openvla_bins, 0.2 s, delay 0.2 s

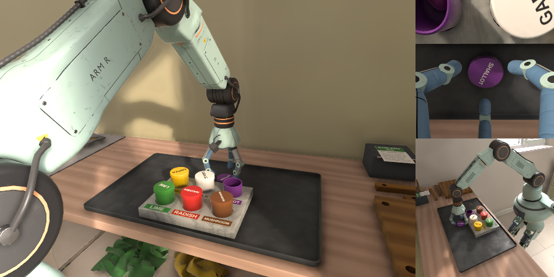R 57 101 812, 6 93 35, -61 -25 75, 70, tips 0 -43 147, 37 21 147, -37 22 147. Base. Camera 1267, -5 -94 -35

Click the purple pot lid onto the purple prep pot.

129 133 130 128 128 128 125 128 128 128 128 128 128 128 128 128 128 128 128
